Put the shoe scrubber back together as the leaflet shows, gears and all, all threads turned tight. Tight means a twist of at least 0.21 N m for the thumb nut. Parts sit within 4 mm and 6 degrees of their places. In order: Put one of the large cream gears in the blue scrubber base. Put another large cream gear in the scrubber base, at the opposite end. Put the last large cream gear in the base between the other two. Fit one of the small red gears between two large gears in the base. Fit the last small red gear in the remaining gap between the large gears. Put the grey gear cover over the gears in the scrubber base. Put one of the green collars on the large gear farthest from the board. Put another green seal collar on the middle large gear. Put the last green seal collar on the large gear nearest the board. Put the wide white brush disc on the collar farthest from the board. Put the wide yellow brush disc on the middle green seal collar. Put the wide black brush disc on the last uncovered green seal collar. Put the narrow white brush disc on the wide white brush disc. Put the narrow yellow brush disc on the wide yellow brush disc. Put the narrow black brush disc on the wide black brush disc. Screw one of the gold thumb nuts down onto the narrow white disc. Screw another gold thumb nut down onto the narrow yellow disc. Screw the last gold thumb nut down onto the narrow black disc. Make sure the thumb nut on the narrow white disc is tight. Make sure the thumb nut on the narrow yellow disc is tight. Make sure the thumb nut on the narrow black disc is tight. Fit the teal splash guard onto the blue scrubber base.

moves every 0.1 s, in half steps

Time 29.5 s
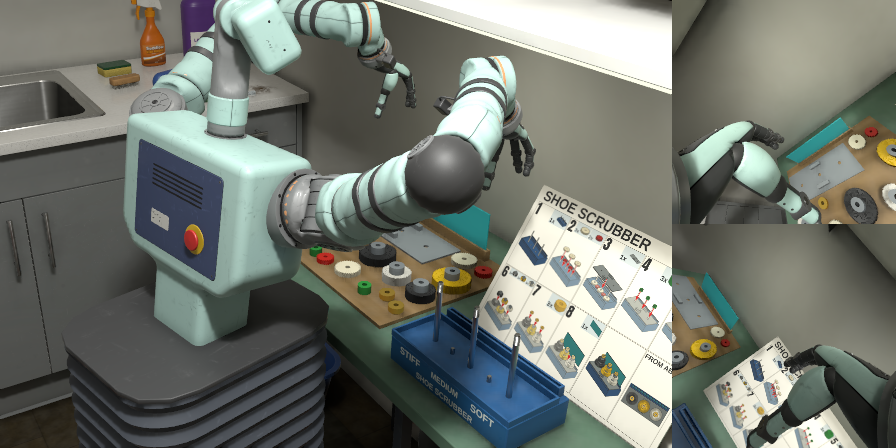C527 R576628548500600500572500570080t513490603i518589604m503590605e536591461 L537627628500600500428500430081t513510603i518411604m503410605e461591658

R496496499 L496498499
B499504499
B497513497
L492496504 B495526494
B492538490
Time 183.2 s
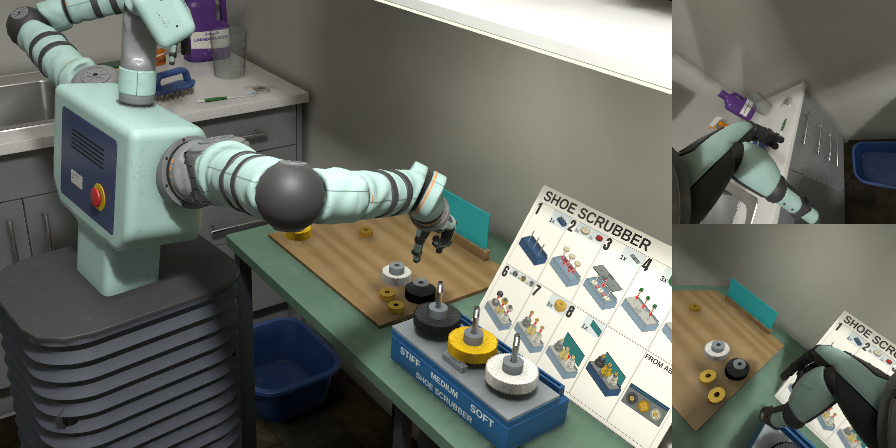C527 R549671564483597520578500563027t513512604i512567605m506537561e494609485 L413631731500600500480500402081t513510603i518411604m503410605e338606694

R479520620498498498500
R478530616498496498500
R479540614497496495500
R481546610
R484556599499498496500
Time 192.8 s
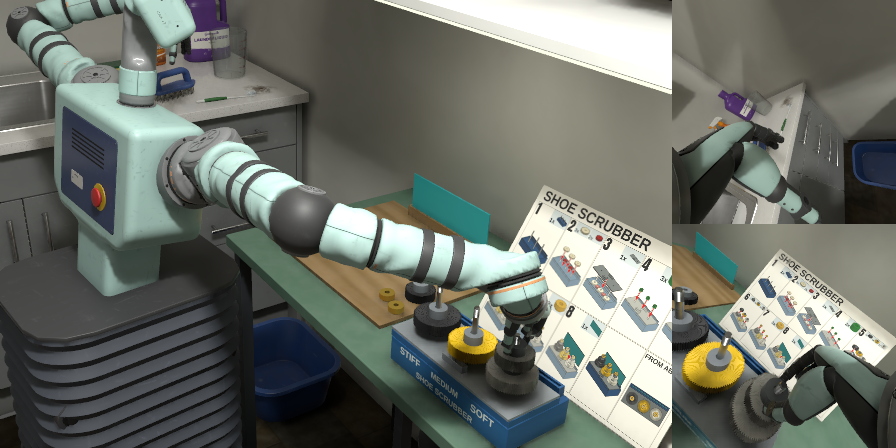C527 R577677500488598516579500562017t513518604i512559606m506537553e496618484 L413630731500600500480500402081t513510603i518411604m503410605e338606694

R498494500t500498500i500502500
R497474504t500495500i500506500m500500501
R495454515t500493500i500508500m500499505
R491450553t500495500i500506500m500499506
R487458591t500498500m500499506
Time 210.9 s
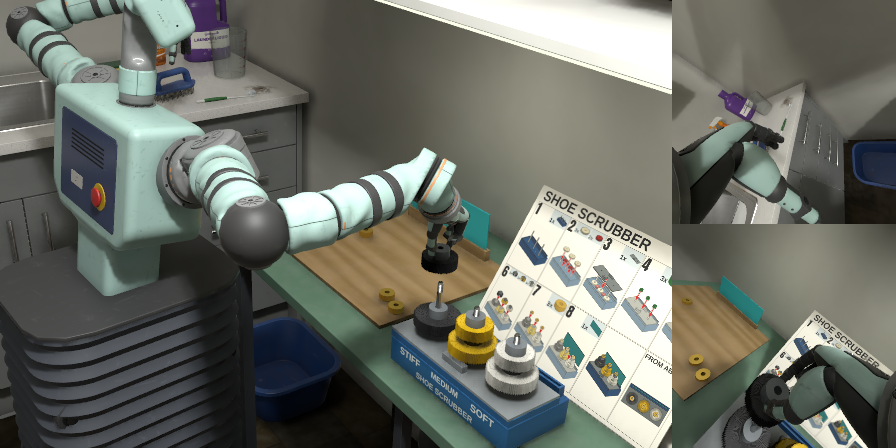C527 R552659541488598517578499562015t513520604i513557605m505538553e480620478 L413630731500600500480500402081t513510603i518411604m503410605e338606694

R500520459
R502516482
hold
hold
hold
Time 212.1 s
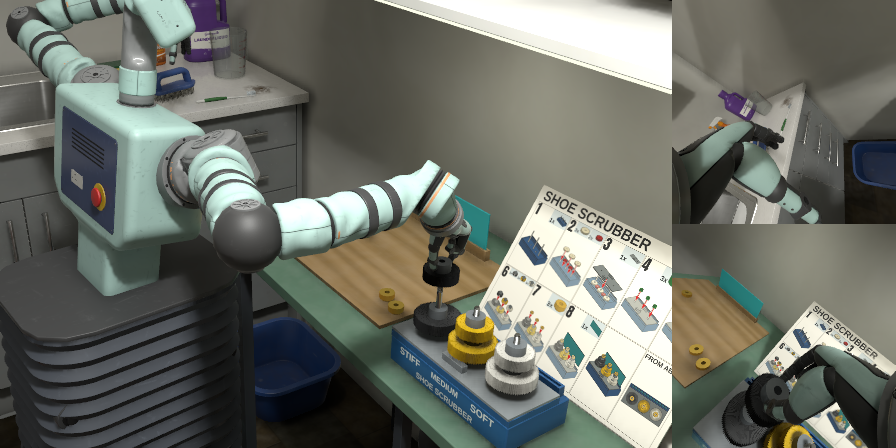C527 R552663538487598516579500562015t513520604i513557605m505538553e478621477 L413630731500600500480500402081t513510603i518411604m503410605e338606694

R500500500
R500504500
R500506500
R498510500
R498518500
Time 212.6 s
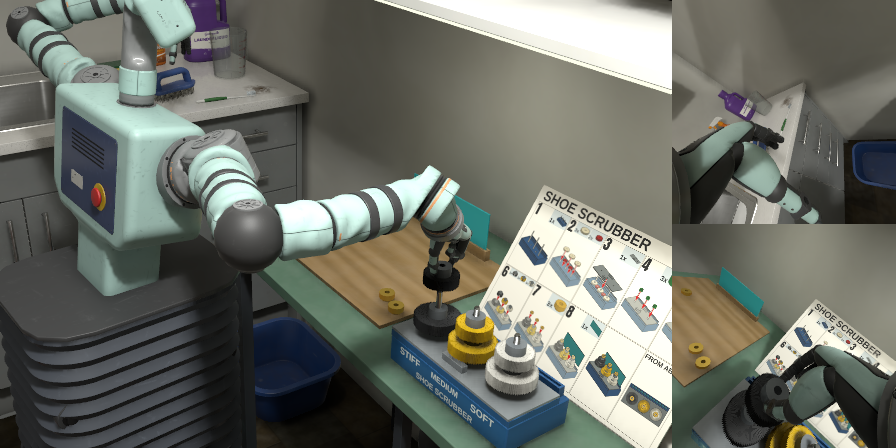C527 R552665538487598516579500562015t513520604i513557605m505538553e478621478 L413631731500600500480500402081t513510603i518411604m503410605e338606694

R498524500e500492500
R498532500e504482503
R498540500e507480504
R498534500e507486504
R498524498e505488503
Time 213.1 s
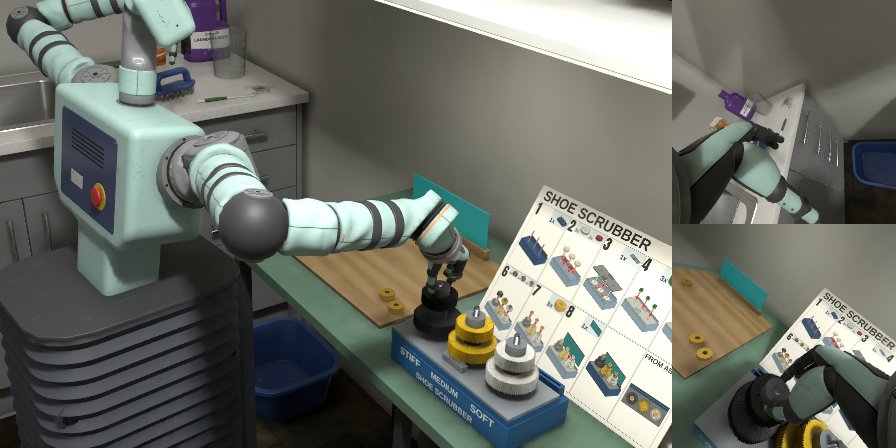C527 R553675538487598516579500562015t513520604i513557605m505538553e480617478 L413631731500600500480500402081t513510603i518411604m503410605e338606694

R498514500e505490503
R498504500e504490503
hold
hold
hold
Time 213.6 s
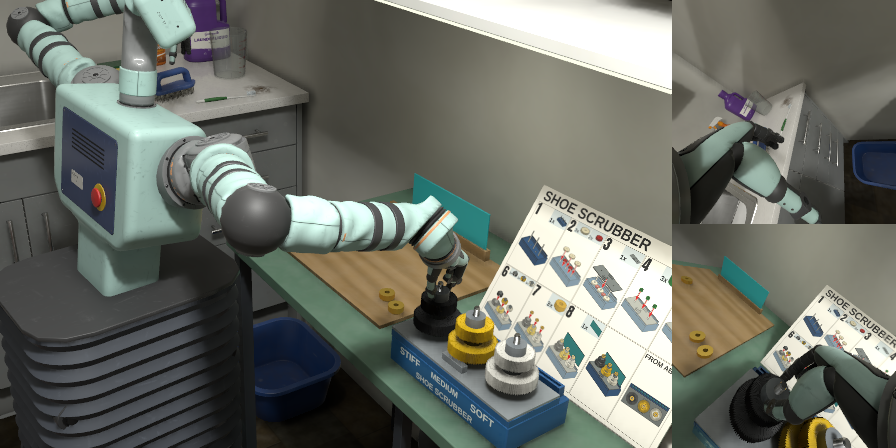C527 R553677538487598516579500562015t514520604i513557605m505538553e480615479 L413630731500600500480500402081t513510603i518411604m503410605e338607694

R498498500t501516496i502485496
Rt500506499i500495499
Rt500499500i500501500
Rt500499500i500501500
Rt500498500i500501500
R498494500t500498500i500502500
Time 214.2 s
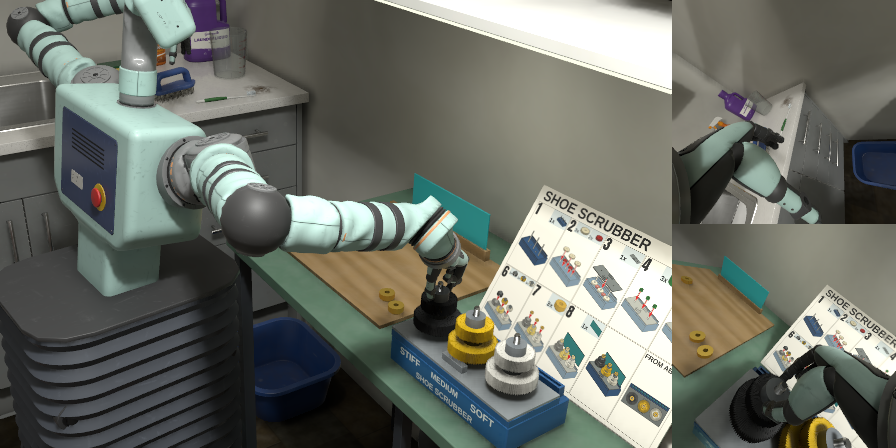C527 R552677538487598516579500562018t513517605i513559605m505538553e481615479 L413631731500600500480500402081t513510603i518411604m503410605e338607694

R495478503t500494500i500505500m500500501
R493464515t500494500i500508500m500499505
R482474549497496495500i500506500
R468498583493490493500m500500505
R464526597490486490500t499500500m500500505e551482521
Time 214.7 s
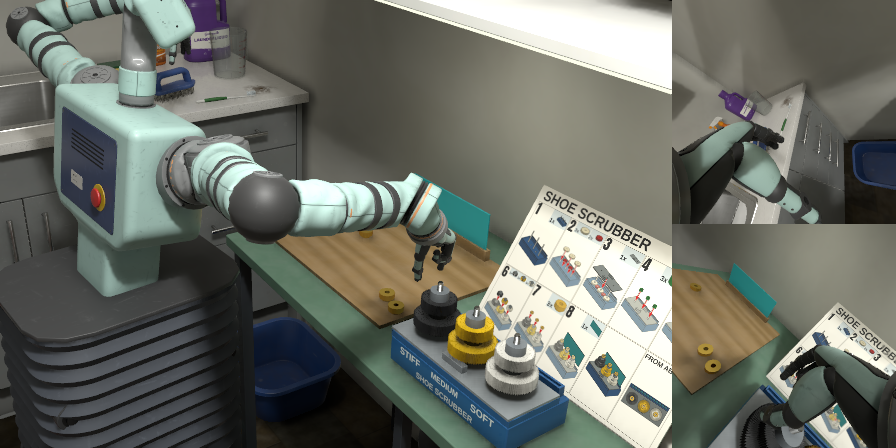C527 R548674551490599512576500565028t513512605i513566605m505537558e483612480 L413631731500600500480500402081t513510603i518411604m503410605e338606694

R463546599488486489500e571488531
R464554597490486490500m500499503e585490542
R463558592492486490500e593496554
R468566577492488490500m500500501
R475572560494492491500
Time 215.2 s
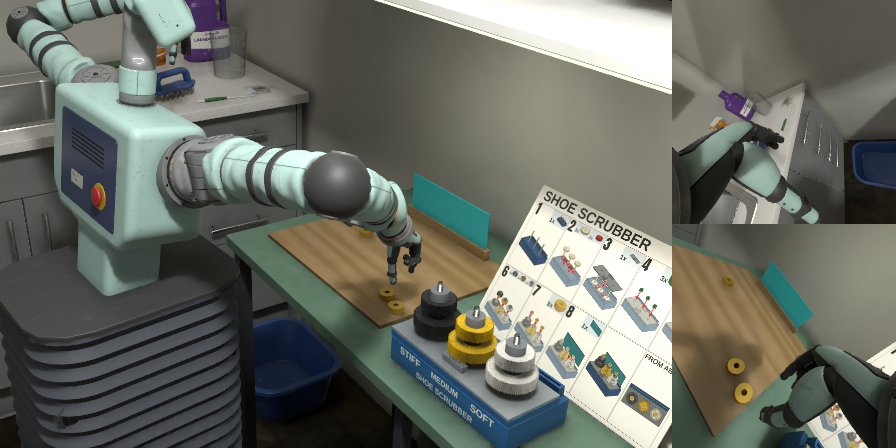C527 R539691575499600501567500574027t512512605i513567605m505537562e507610493 L413631731500600500480500402081t513510603i518411604m503410605e338606694

R485562534497496495500
R494544511
R498524498
R499508496
hold
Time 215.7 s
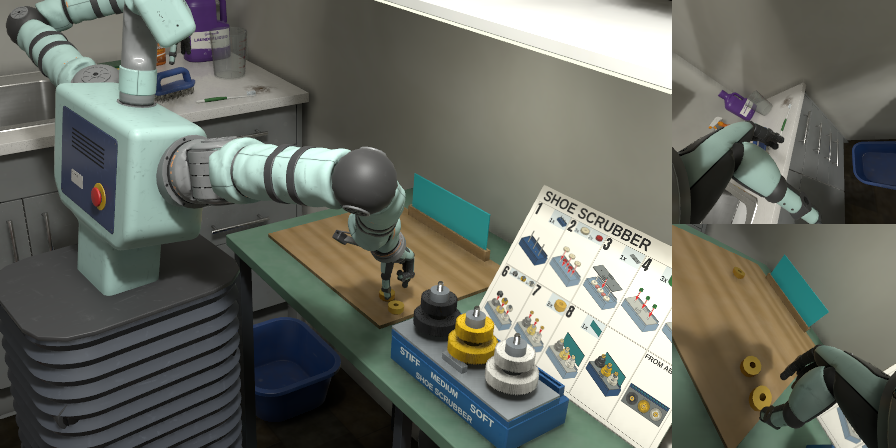C527 R538700578500600500566500575027t512512605i513567605m505537562e516611502 L413630731500600500480500402081t513510603i518411604m503410605e337606694

hold
R500498500
hold
R500502498
R500518498
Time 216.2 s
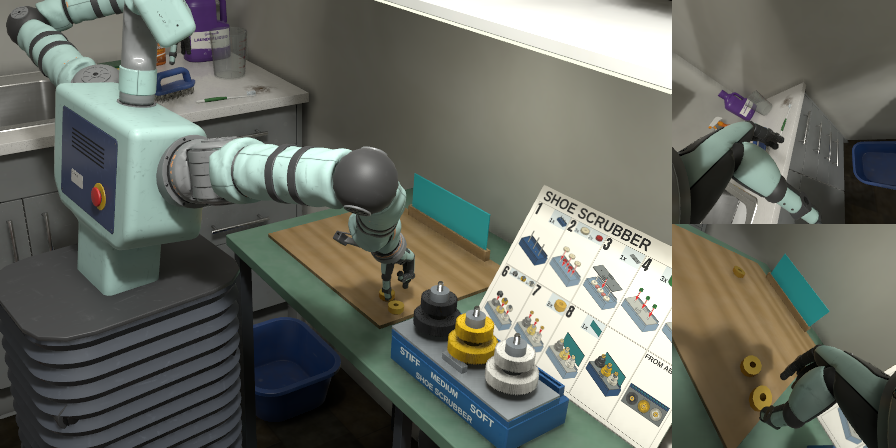C527 R538701578500600500566500575027t512512605i513567605m505537562e516612502 L413631731500600500480500402081t513510603i518411604m503410605e337606694

R500534498
R500538498
R498534500
R498520500
R498506498
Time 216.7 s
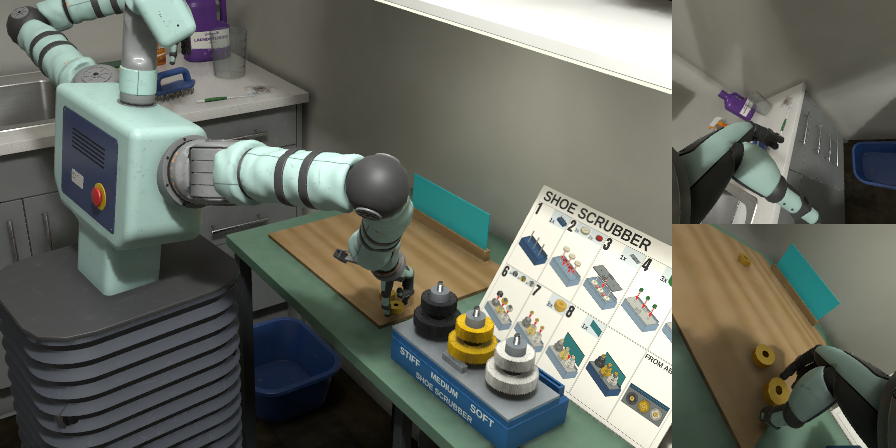C527 R539710578500600500566500575027t512512605i513567605m505537562e521615506 L413631731500600500480500402081t513510603i518411604m503410605e337606694

hold
hold
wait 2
Rt500505500i500495500
hold
Rt500505500i500495500
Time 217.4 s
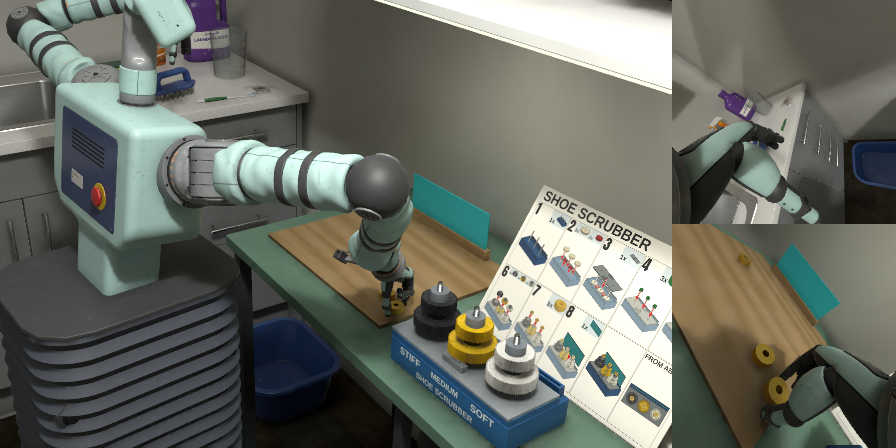C527 R539710578500600500566500575022t512515605i513563605m505537562e521616506 L413631731500600500480500402081t513510603i518411604m503410605e337606694

Rt500505500i500494500
Rt500505500i500495500
Rt500505500i500494500
Rt500502500i500499500
Rt501507498i501492498
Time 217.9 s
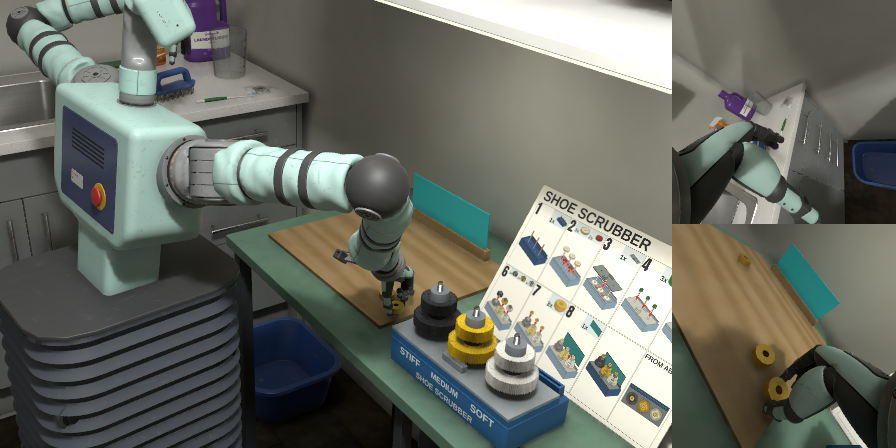C527 R538710578500600500566500575016t512519605i513559606m505537562e521616506 L413631731500600500480500402081t513510603i518411604m503410605e337606694

Rt501515496i502484495m500500497
R498494500t502521494i503479493
R498474500t502520494
R500448498t502521493i503480493m500500497
R504418491
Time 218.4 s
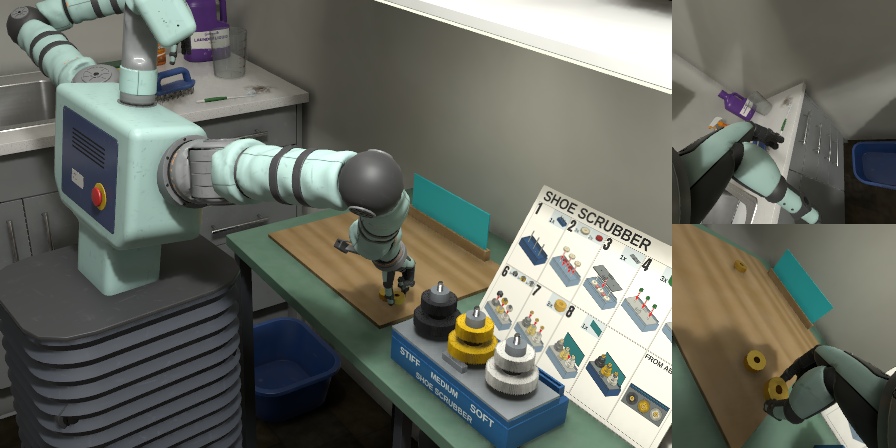C527 R539702578500600500566500575013t513521604i513557605m506537558e518613504 L413631731500600500480500402081t513510603i518411604m503410605e337606694

R508394481498502500500m500500497
R515386466500516500500
R520390451500530500500m500500498
R528400434500536500500e423510445
R537412422500536500500t501520494m500500498e426514452
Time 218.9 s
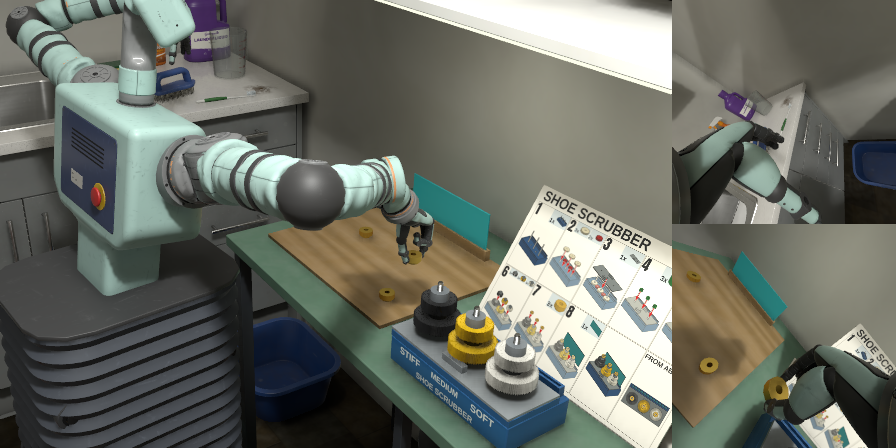C527 R545674565500600501581499558013t513521604i513557605m506537555e498610487 L413631731500600500480500402081t513510603i518411604m503410605e337606694

R545430409500528500500e434516464
R550448398498516500500e439516469
R553464391498500500500m500501498e448516477
R554476387500486500500e462518484
R554486387500482500500e478522489
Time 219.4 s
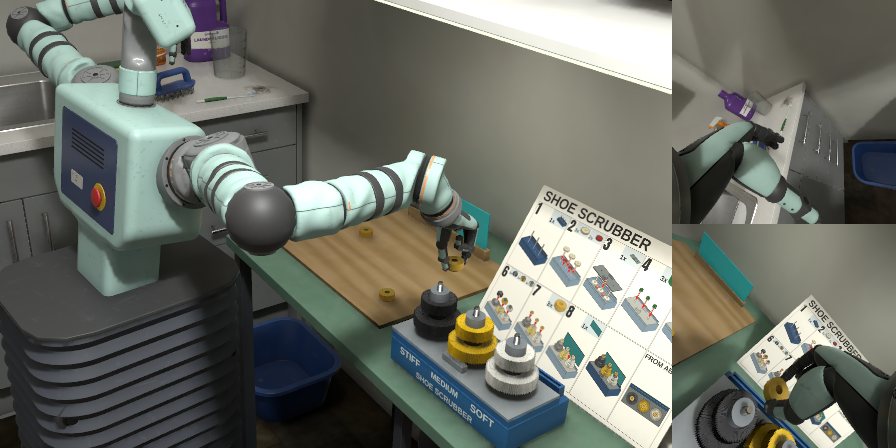C527 R559663537500600501583500556014t513521604i513557605m506538553e482615479 L413630731500600500480500402081t513510603i518411604m503410605e338606694

R554492387498482500500e495520495
R554496387498482500500e508520500
R551496390498484498500e522516504
R548500398498484498500e531508510
R542504407498484500500e538506514
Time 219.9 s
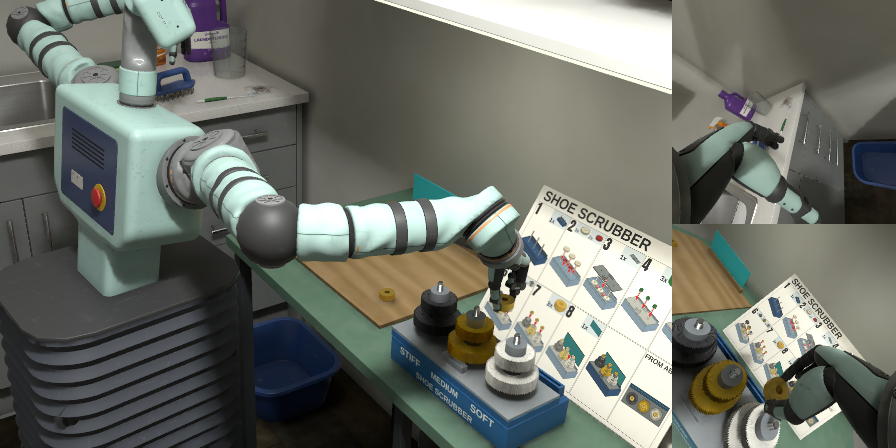C527 R574664507500600501573499569014t512521604i513557605m506538552e485620480 L413631731500600500480500402081t513510603i518411604m503410605e338606694

R529514437496490499500
R515522468
R502516488
hold
hold
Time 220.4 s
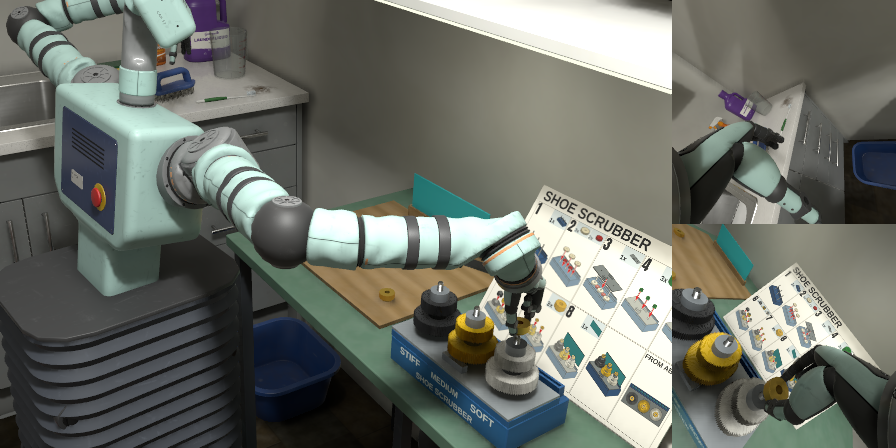C527 R577668500500600500571500571014t512521604i513557605m506538552e490621481 L413630731500600500480500402081t513510603i518411604m503410605e338606694

R498496500
hold
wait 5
R498496502
R497498504
R495500503
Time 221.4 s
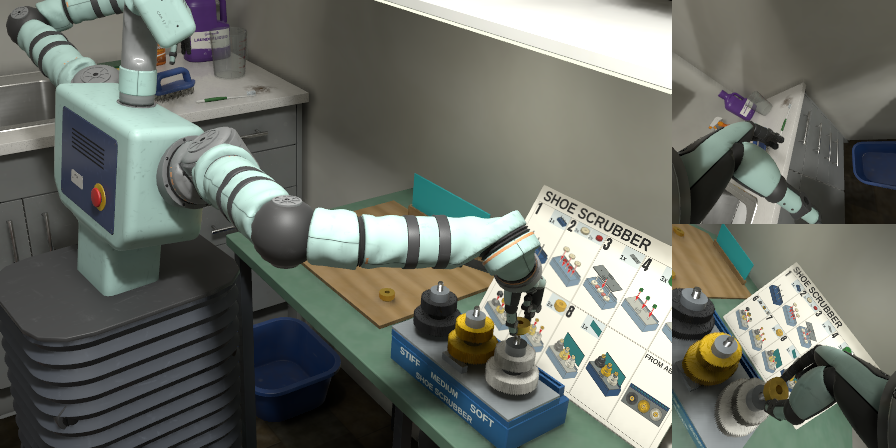C527 R577668500500600500571500571014t512521604i513557605m506538552e490621481 L413630731500600500480500402081t513510603i518411604m503410605e338606694

R496502501
R498504500
R498506500
R498510500
R498512500
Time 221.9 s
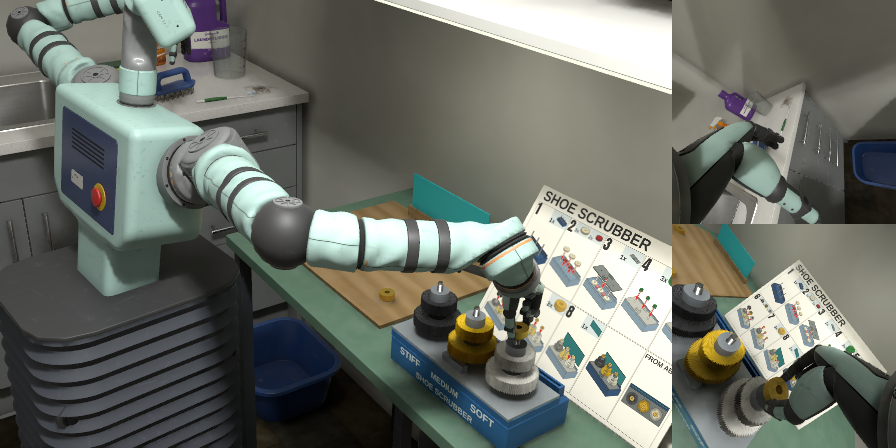C527 R577671500500600500571500571014t512521604i513557605m506538552e490621481 L413630731500600500480500402081t513510603i518411604m503410605e338606694

R498506500
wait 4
R496498501
hold
hold
Rt502515496i502485496
Rt501505499i501495499
Rt500499500i500501500
R500496502t500499500i500501500
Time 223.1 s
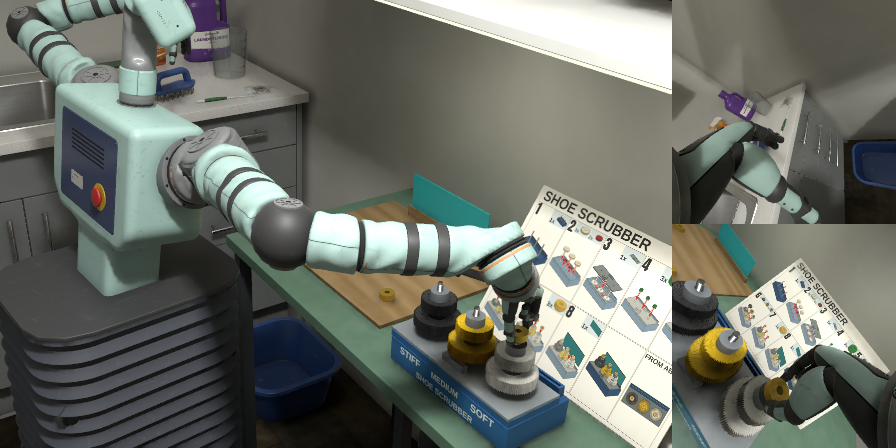C527 R577672500500600500571500571016t512520604i512558605m506538552e490622481 L413630731500600500480500402081t513510603i518411604m503410605e338606694

R506496509t500498500i500501500
R510496518t500498500i500502500
R504496529t500497500i500506500m500500502
R499496536t502496499i500509500m500499505
R506496538
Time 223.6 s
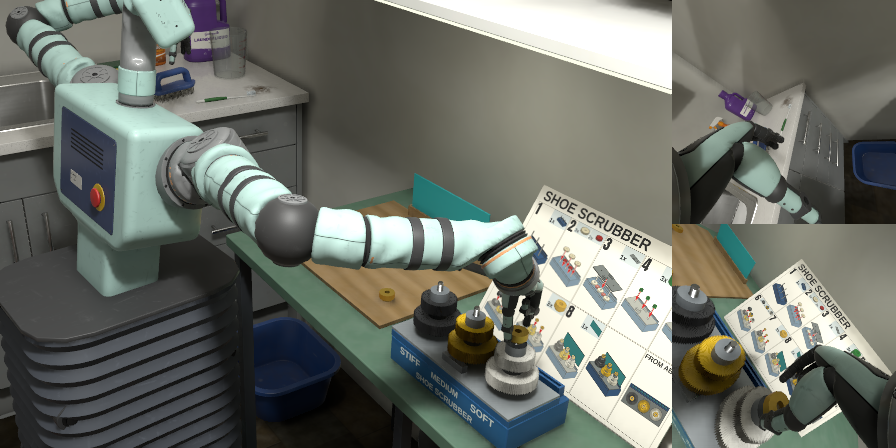C527 R578672506500600500571500571033t510505604i512564605m506538554e491620482 L413630731500600500480500402081t513510603i518411604m503410605e338606694

R521498535t504504500m500500505
R534498521t501508500m500500505
R541498500t498508500
R536496475t495508500m500499503
R520498455t494504500
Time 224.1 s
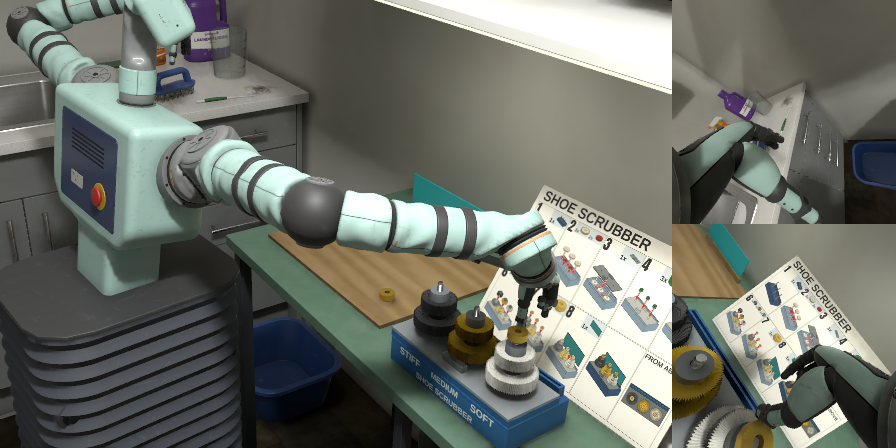C527 R586672509500600500571500571027t517513604i512568605m506537561e500616487 L413631732500600500480500402081t513510603i518411604m503410605e338606694

R491500453t494500500
R467498464t495497500e468524477
R454498484t497493500
R456498505t501491501
R466496526t505492501
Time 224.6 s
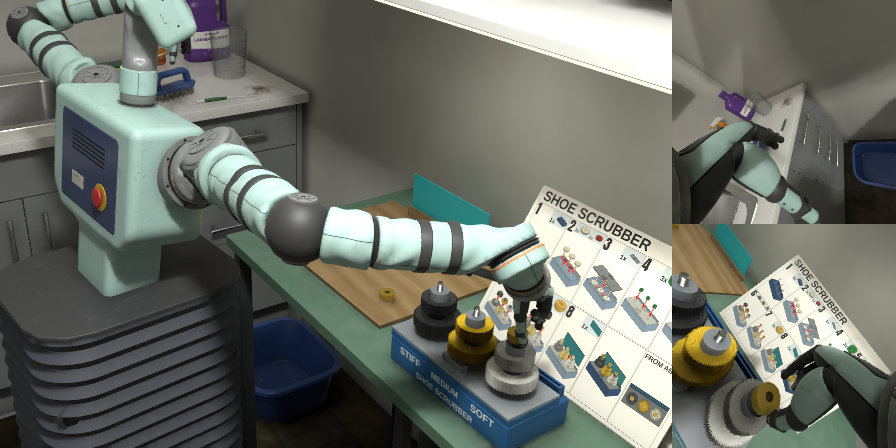C527 R580672502500600500571500571028t505511603i512568605m506536562e493620483 L414630730500600500480500402081t513510603i518411604m503410605e337606694

R482494539t508496501
R504496540t509501501
R521496535t508505501
R535498519502500500500t505509501
R541498498t501510500
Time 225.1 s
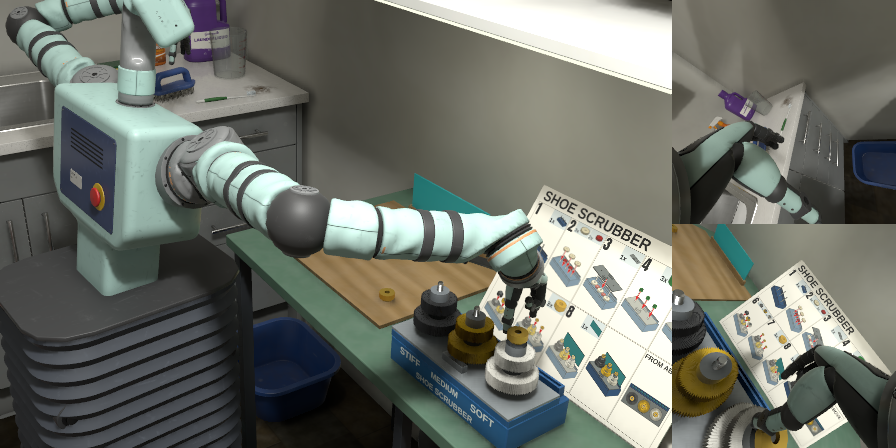C527 R582672510500600500571500571035t518504605i512568605m506536562e496618485 L413631731500600500480500402081t513510603i518411604m503410605e338606694

R534496474t497509500
R519498457t494506500
R491498455t492501500
R467500464t492497500
R454500484t495492500
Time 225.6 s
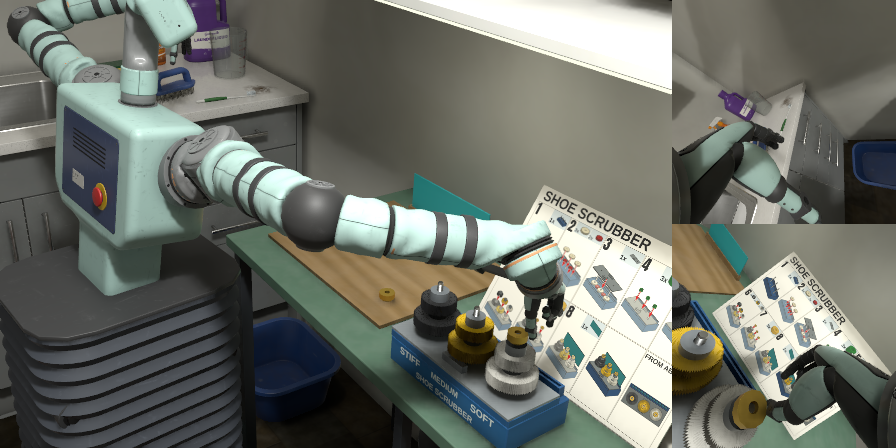C527 R585672503500600500570500571019t510521604i512568605m506536562e498618486 L414631731500600500480500402081t513510603i518411604m503410605e337606693

R454498505t500488501
R465496523t506488501
R480494537t510493501e487506493
R502496541t510499501
R521496537t508504500
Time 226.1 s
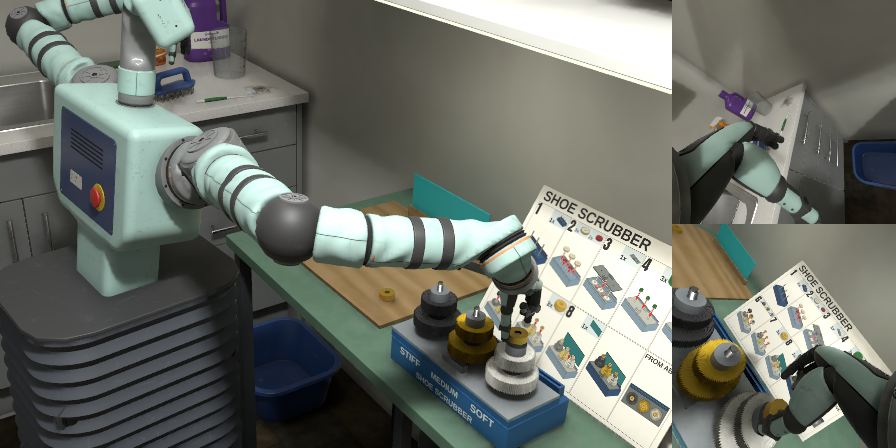C527 R578672508500600500570500571038t512501604i512568605m506536562e492620483 L413630731500600500480500402081t513510603i518411604m503410605e338606694

R535498519t505508500
R541498498t501510500
R534496474t497509500
R519498457t494506500
R491500455t492502500
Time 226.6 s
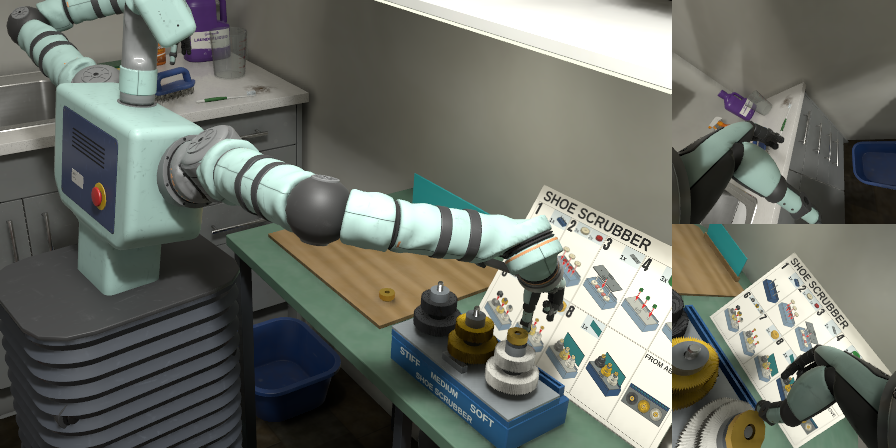C527 R587672506500600500571500571024t519515604i512568605m506536562e501616488 L413631732500600500480500402081t513510603i518411604m503410605e337606694

R465500464t492497501
R455500482t494492501
R454500503t500488502
R465498523t505488501
R480496539t509493501
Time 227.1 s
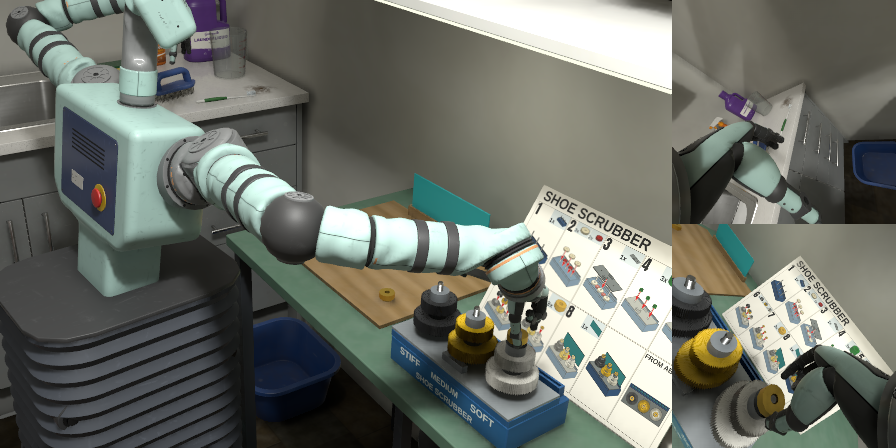C527 R579673503500600500570500571032t504507604i512568605m506536562e492619482 L413630730500600500480500402081t513510603i518411604m503410605e338606694

R502496541t510499501
R519496535t509504501
R535498519t506508501
R541498500t501511500
R534496474t497511500
